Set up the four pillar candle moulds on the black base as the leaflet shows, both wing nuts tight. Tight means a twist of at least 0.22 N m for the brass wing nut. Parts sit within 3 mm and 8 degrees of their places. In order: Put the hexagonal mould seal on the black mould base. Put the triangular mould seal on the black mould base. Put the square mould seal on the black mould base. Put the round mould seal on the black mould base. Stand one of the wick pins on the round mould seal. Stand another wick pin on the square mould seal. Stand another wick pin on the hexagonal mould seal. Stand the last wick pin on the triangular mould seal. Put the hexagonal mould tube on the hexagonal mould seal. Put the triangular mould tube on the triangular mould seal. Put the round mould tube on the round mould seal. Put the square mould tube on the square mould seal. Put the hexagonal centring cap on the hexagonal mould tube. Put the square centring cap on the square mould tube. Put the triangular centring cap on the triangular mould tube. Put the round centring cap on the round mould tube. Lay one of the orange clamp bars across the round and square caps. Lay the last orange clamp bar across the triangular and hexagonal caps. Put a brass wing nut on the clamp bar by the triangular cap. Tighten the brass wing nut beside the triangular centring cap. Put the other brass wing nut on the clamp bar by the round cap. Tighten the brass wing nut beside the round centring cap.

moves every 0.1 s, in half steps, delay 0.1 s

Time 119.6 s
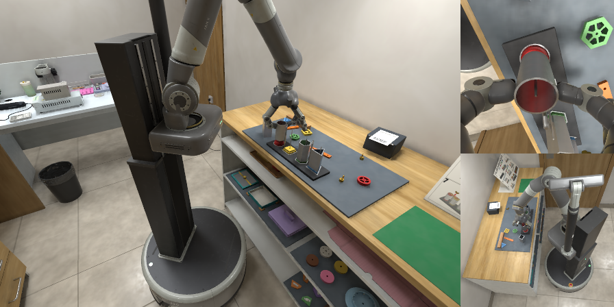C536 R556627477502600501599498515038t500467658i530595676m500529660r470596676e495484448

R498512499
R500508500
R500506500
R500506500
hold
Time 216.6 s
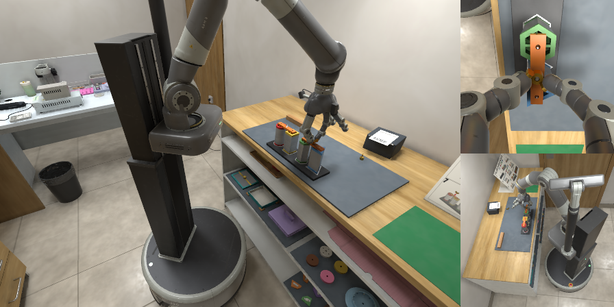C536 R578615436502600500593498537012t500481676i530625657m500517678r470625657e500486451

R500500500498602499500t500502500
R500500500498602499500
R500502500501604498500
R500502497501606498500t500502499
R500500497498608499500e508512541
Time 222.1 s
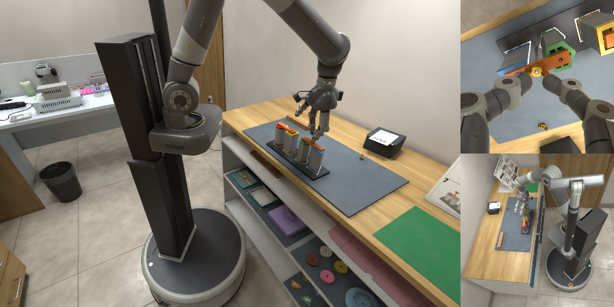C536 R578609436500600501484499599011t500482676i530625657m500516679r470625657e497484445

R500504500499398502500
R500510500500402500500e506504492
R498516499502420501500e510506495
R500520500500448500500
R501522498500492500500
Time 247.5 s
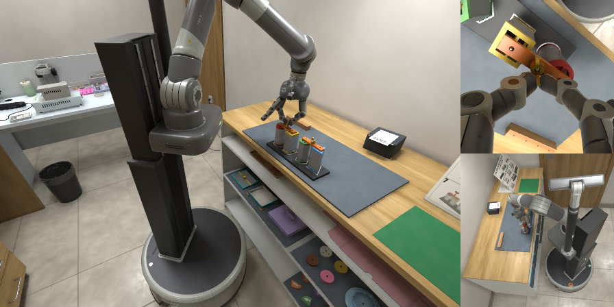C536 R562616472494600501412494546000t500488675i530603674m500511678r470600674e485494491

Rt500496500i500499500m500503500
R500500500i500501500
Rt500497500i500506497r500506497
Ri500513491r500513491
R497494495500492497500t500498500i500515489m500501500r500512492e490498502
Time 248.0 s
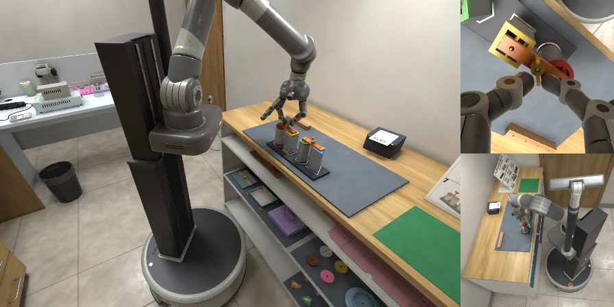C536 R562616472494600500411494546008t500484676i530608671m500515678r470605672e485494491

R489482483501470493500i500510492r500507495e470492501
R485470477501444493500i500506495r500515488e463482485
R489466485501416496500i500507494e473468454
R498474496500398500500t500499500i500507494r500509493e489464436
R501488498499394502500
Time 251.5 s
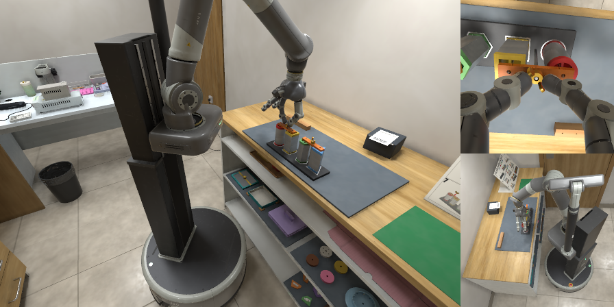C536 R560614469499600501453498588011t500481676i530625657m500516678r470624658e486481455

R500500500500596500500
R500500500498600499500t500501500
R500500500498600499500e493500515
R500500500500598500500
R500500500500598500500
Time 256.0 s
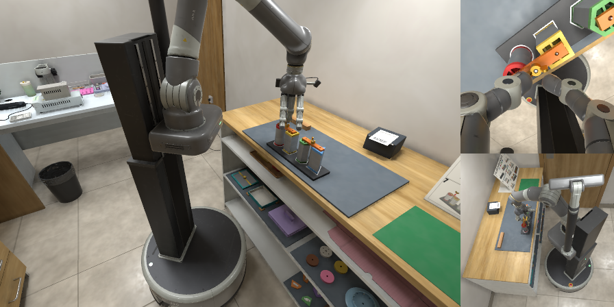C536 R560609469500600497495497400010t500482676i530625657m500516678r470624658e478485476

R500500500502392501500
R500498500500396500500
R499498502500398500500
R500500500502398501500
R500500500502400501500e503498484
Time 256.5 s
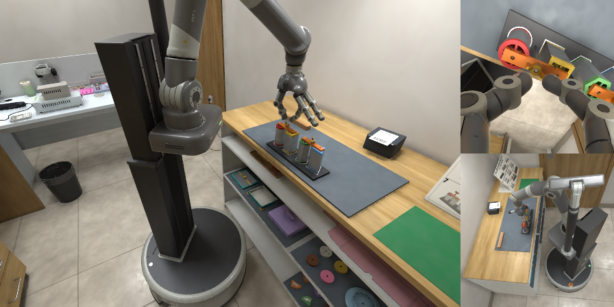C536 R560609469501600498584498445010t500482676i530625657m500516678r470624658e479481465

R500500500500402500500
R499500502500402500500
R500500500500402500500
R501500498500402500500
R500500500502404501500
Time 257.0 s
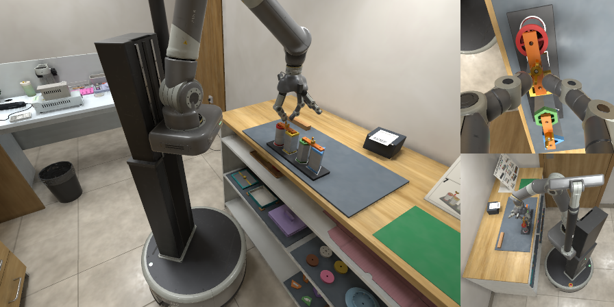C536 R560609469502600500593498538010t500482676i530625657m500516678r470624658e480481460

R500500500502406501500
R500500500500406500500
R500498500500406500500
R500498500500406500500e503500500
R500500500500406500500
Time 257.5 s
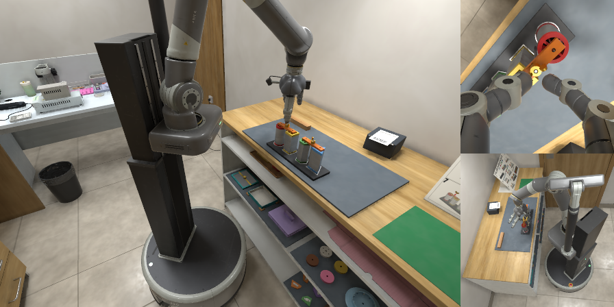C536 R560609469500600502526498597010t500482676i530625657m500516678r470624658e481480456

R499502502499406502500
R500500497499404502500
R498500499500402500500
R498502499500402500500
R498504499500402500500
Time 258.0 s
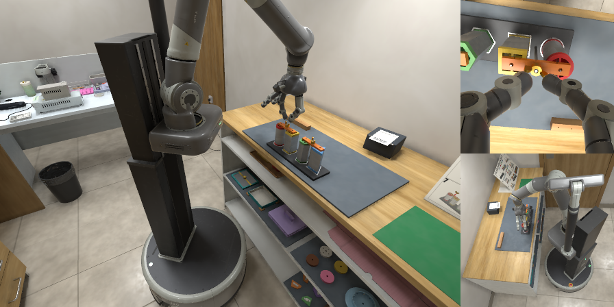C536 R559609469499600501437499578010t500482676i530625657m500516678r470624658e483480455

R500506500502412501500
R500508500502444501500
R500506500500474500500
R500506500500486500500
R500506500500486500500
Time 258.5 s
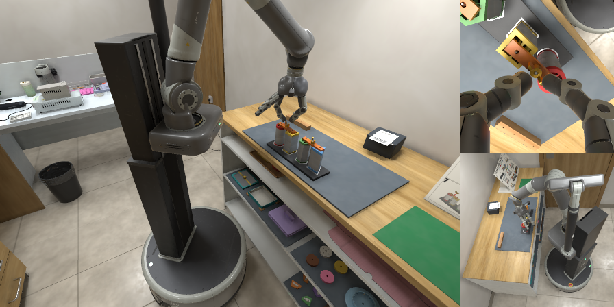C536 R559611469498600500405498531010t500482676i530625657m500516678r470624658e484481454

R500506500500486500500
R498506499500486500500
R498506499500486500500e508502488
R501510498500498500500
R501516498500520500500
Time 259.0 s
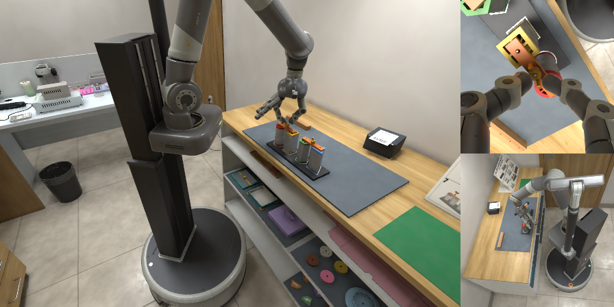C536 R559613469498600500402498519010t500482676i530625657m500516678r470624658e486481453

R499514502500550500500
R500506503500578500500
R500502500498594499500
R498500499498598499500
R498500499500598500500
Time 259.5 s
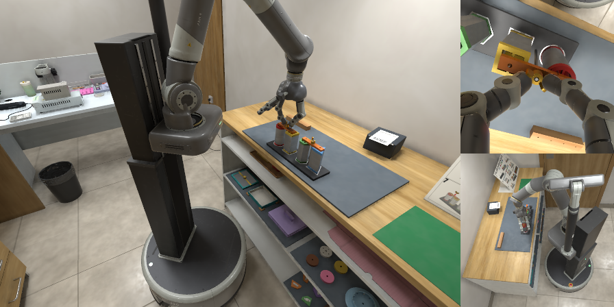C536 R560615469498600500433499574011t500481676i530625657m500516678r470624658e487482454

R500500500500596500500
R500500500500598500500
R500500500501598498500
R500500500501598498500
R500500500500598500500
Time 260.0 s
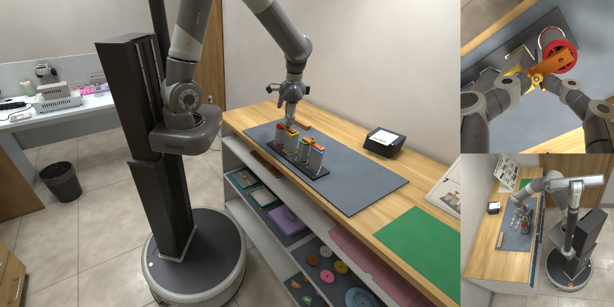C536 R560615469500600502521498598012t500481676i530625657m500516678r470624658e486481456

R500500500500598500500t500501499
R500500500500596500500
R500500500500596500500
R500500500498598499500t500502499
R499500502498598499500e493502520
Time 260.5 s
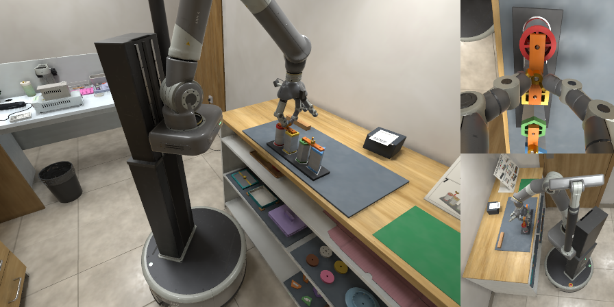C536 R560615469501600501592499539012t500481676i530625657m500516678r470624658e485482458

R500500500500596500500
R500500500500596500500
R500500500500598500500t500502500m500500499
R500500500500600500500
R500500500498600499500e496506526
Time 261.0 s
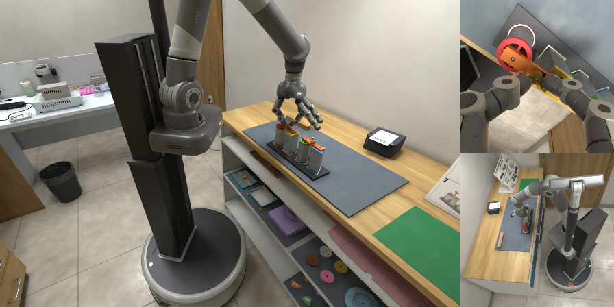C536 R560615469501600499585499448012t500481676i530625657m500517678r470624658e484482463

R500500500498604499500t500502500m500499500
R500500500500606500500
R501500498500608500500
R501502498498606499500m500498500e495512540
R498502499498606499500
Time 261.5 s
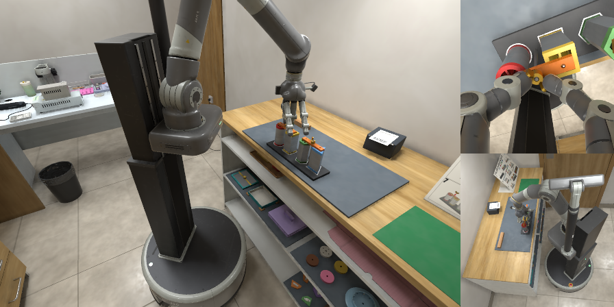C536 R560615469499600498500498400012t500481676i530625657m500517678r470624658e483484471

R500500500498608499500m500499500
R500500497500608500500t500503499
R498502499500606500500e495524559
R498502499498606499500
R498502499498606499500
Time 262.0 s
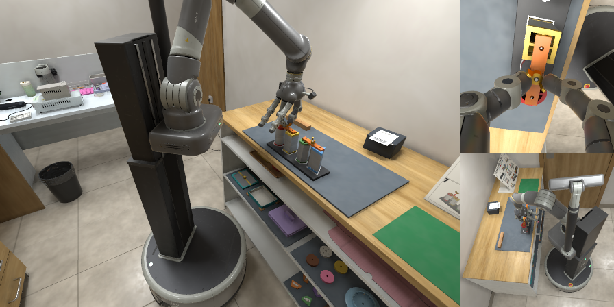C536 R560615469498600499414498449011t500481676i530625657m500516678r470624658e481489484

R498502499500606500500
R498502499500604500500
R498500499500586500500
R498500499500562500500
R498502499500532500500e503528531
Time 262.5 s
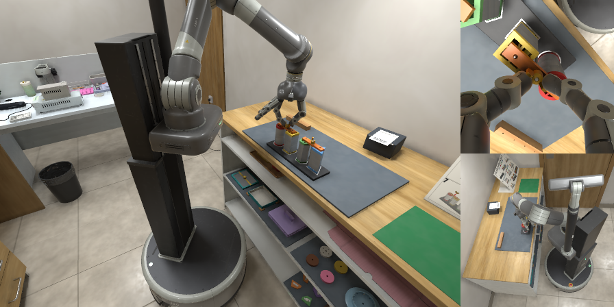C536 R560615469499600500408499538011t500482676i530625657m500516678r470624658e480500502

Rt500502499
R498500499500500503500
hold
R498500499500500500500t500502498
hold
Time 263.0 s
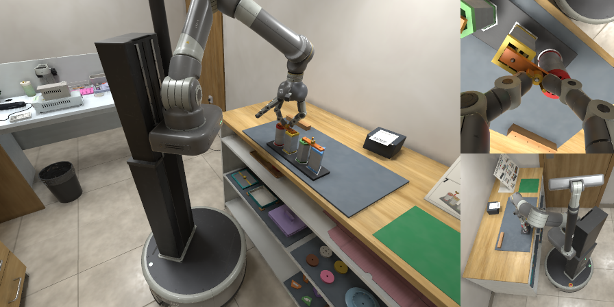C536 R560615469498600501411498546011t500482676i530625657m500516678r470624658e480503506

R498500499500496500500
R498492499500478500500t500503499
R498480499500456500500
R498472499500428500500
R500472500500404500500t500500501
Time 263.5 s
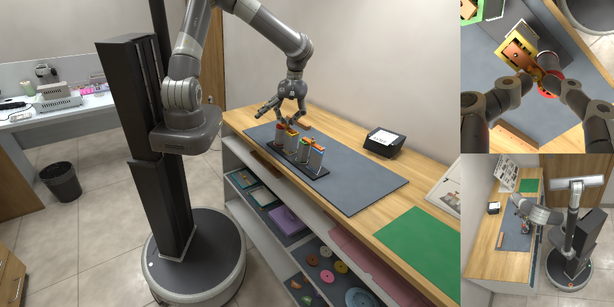C536 R559612469498600500403498523009t500483675i530625657m500516678r470624658e479500502

R500482500502392501500t500499501
R500494500502388501500t500498501
R501498498500388500500
R501498498500388500500
R500500500500388500500
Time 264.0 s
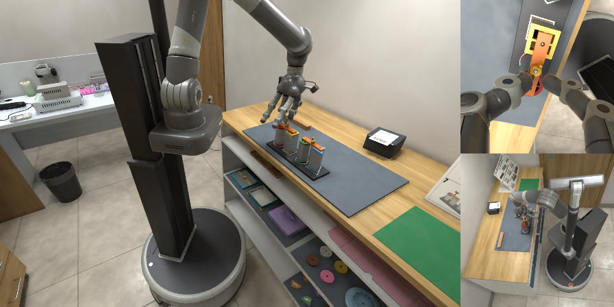C536 R560609469498600498433498426010t500482676i530625657m500516678r470624658e478487482

R500500500500388500500
R500500500500390500500
R500498500500392500500
R500498500502394501500
R500500500502396501500
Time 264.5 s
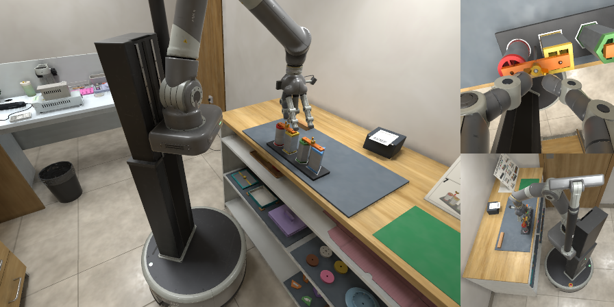C536 R560609469500600498534498406010t500482676i530625657m500516678r470624658e479482468

R500500500500398500500
R500500500500402500500
R500500500500402500500
R502500501502402501500
R500498500502402501500e502500494
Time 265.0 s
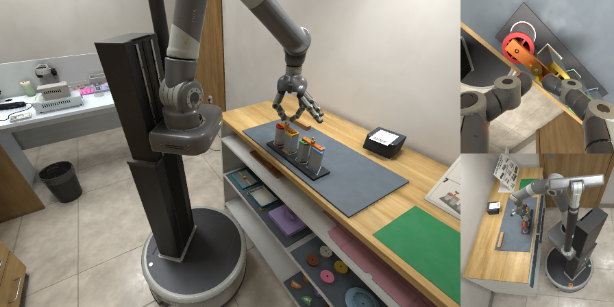C536 R560609469502600499597498476010t500482676i530625657m500516678r470624658e480481461

R500500500500404500500
R499500502500406500500
R500500500500406500500
R501500498500406500500
R500500500500406500500
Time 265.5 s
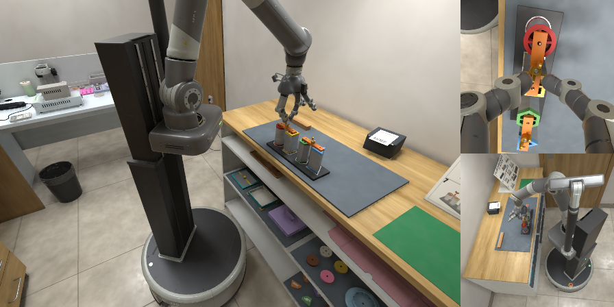C536 R560609469501600501577498564010t500482676i530625657m500516678r470624658e481480458

R499500502500406500500
R500500500499406502500
R500498500499406502500
R500500500502406501500
R498500499502406501500
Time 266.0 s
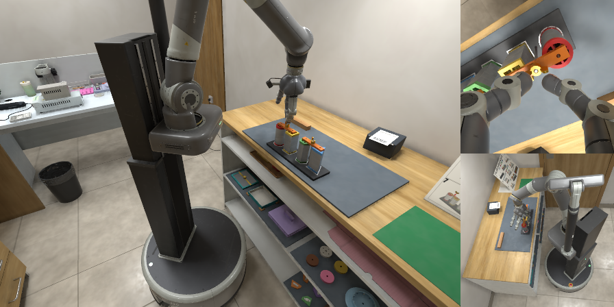C536 R560609469500600501496499600010t500482676i530625657m500516678r470624658e482480455

R498500499500404500500
R500500500500402500500e502500501
R500504500500400500500
R500508500500404500500
R498508499500430500500
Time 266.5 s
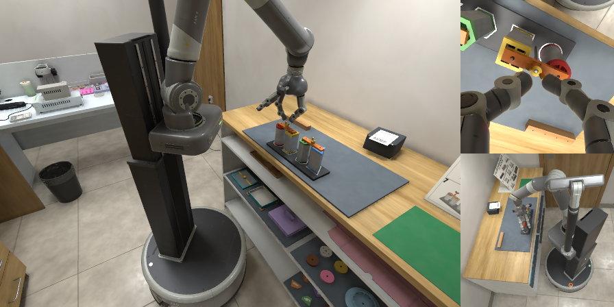C536 R560610469498600501417498555010t500482676i530625657m500516678r470624658e483480454

R498508499500460500500
R500508500500476500500
R500508500500480500500
R500508500500480500500
R500512500e512502489
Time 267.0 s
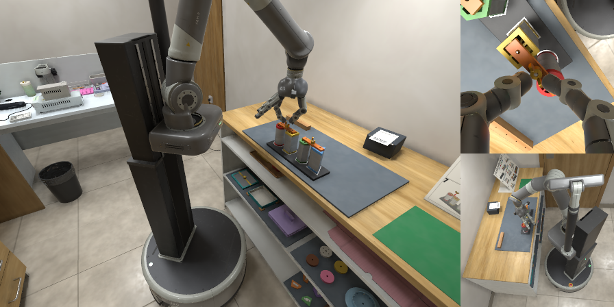C536 R559612469498600500403498523010t500482676i530625657m500516678r470624658e485481454

R500516500500514500500e515504489
R501516498500544500500
R500508500500572500500
R499502502500592500500
R500500500500598500500m500501500
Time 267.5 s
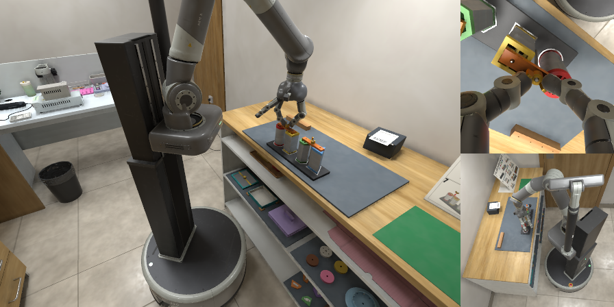C536 R560615469498600500418498557011t500481676i530625657m500516678r470624658e488482453

R500500500500596500500
R500500500500596500500t500501500
R498500499498598499500
R497500500498598499500m500499500e491500514
R499500502501598498500
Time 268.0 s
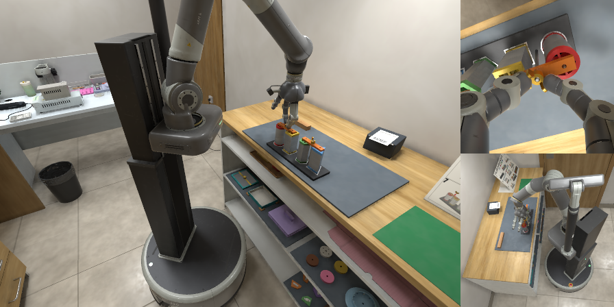C536 R560615469499600501499499600013t500481676i530625657m500517678r470624658e487482455

R500500500501598498500
R500500500500596500500t500502500
R500500500500596500500
R500500500500598500500t500502499
R500502500500598500500m500499499e496502520
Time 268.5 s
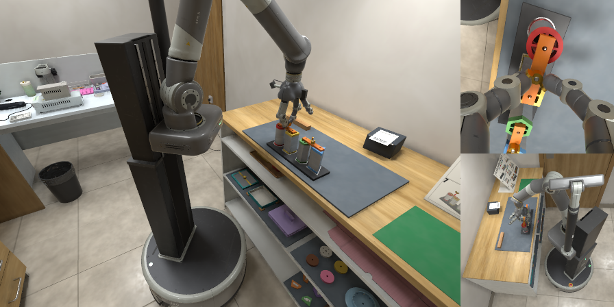C536 R560615469501600501580499559012t500481676i530625657m500517679r470624658e485482458

R500502500500596500500
R500500500498598499500m500498499
R500500500498600499500
R500500500500600500500
R500500500500602500500
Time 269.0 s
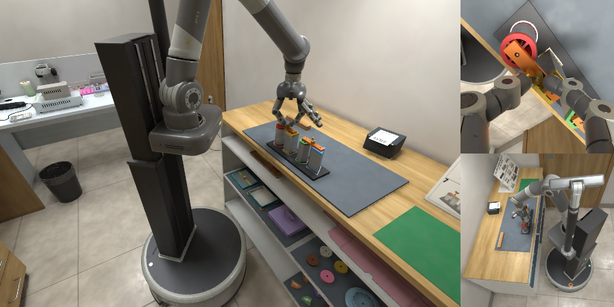C536 R560615469501600499595499468012t500481676i530625657m500517678r470624658e484482463

R500500500498602499500e495506530
R500500500498604499500
R500500500500604500500
R501500498501606498500
R500500500498608499500t500502500m500498500e495512540
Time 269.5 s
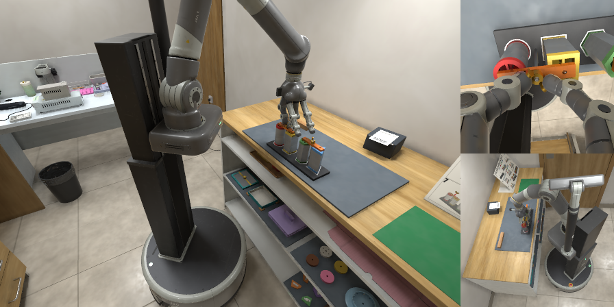C536 R560615469500600498523498403012t500481676i530625657m500516678r470624658e483484470

R498500499498608499500
R500502500498606499500t500503499m500499500
R498502499500606500500e496522554
R498500499500606500500
R500500500500608500500
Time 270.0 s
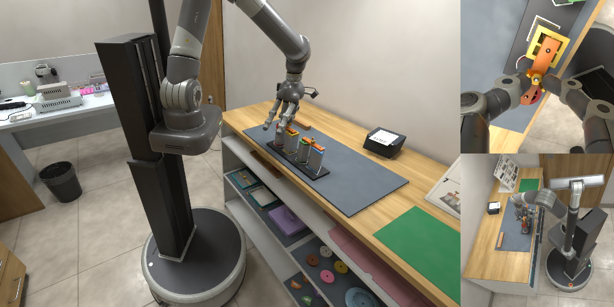C536 R559615469498600499427498431011t500481676i530625657m500516678r470624658e482488482

R498502499500608500500
R498502499500606500500t500503499
R498502499499604502500
R498500499499586502500
R498500499500562500500
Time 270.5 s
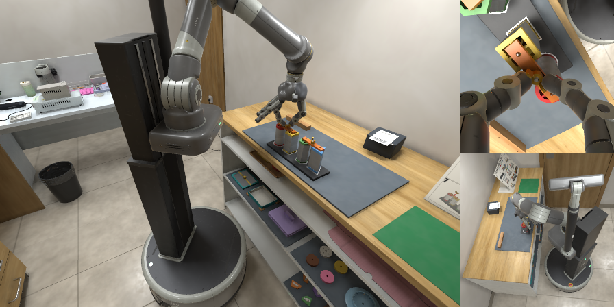C536 R560615469498600500403498526011t500481676i530625657m500516678r470624658e480499500

R498502499500534500500
R498502499500512500500
R498500499t500503499
Rm500500499
R498500499500498500500
R498492499500480500500
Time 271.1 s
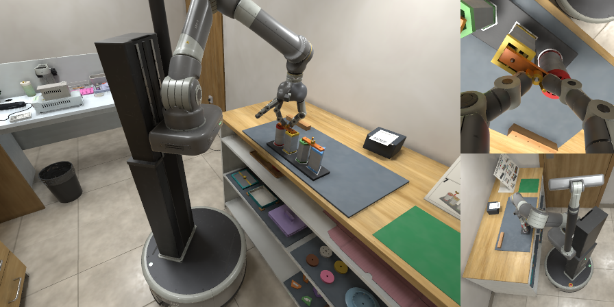C536 R560615469498600501412498547011t500482676i530625657m500516678r470624658e480504506

R498482499500456500500m500499500
R498474499500430500500
R498472499499406502500m500500501
R500480500499394502500t500499500e495446420
R501492498502390501500
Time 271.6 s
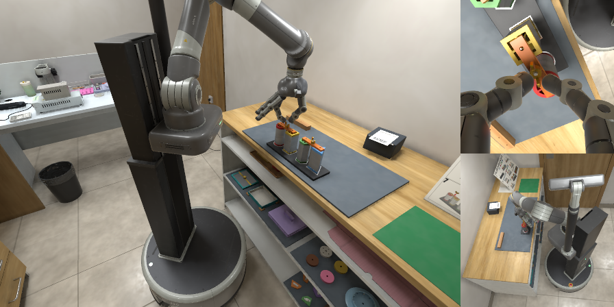C536 R559611469498600499400498496009t500484675i530625657m500516678r470624658e478495496

R501498498502388501500t500498501
R500500500500388500500
R499500502500390500500
R500500500500390500500
R501500498502390501500
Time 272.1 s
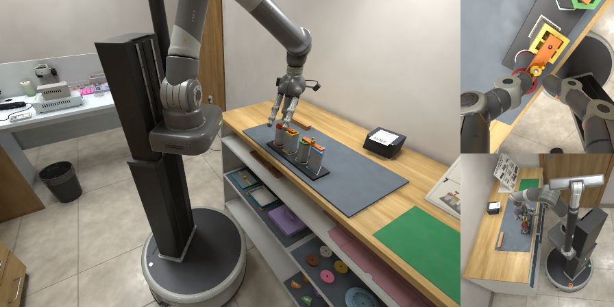C536 R559610469499600498457497410011t500482676i530625657m500516678r470624658e479485476

R500498500502390501500
R500498500500392500500
R500500500500394500500
R500502500502396501500e503496481
R500506500502398501500
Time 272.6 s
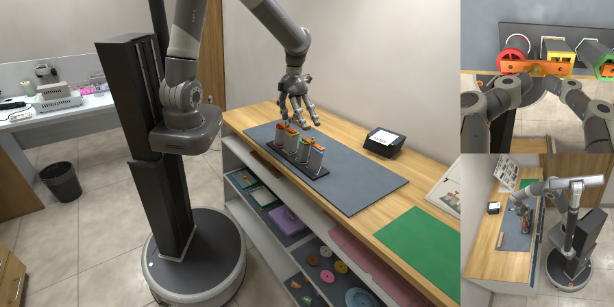C536 R560610469501600498558498419011t500482676i530625657m500516678r470624658e480482465

R500512500500408500500
R500516500500426500500
R500520500500462500500
R500522500500504500500
R500518500500544500500
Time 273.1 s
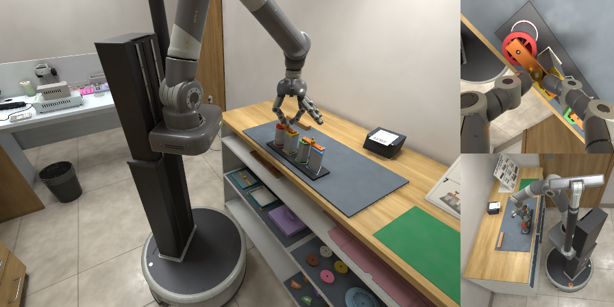C536 R560613469501600499598498479011t500482676i530625657m500516678r470624658e483482463

R500508500500578500500
R500502500501596498500e494506529
R500500500500600497500
R500500500498588499500t500501499
R500500500500566500500m500499499
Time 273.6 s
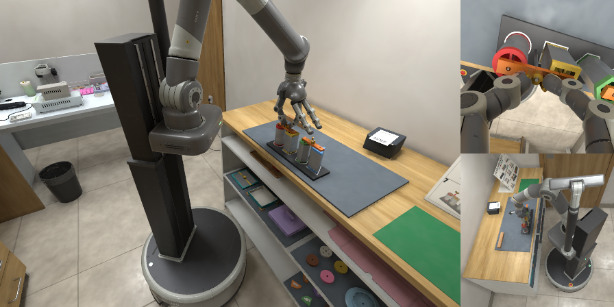C536 R560616469501600498560498420012t500481676i530625657m500517679r470624658e483484469

R500500500500540500500
R500500500500516500500
Rm500498499
R501500498500500500500
hold
Rt500508497i500498502m500488496r500499500
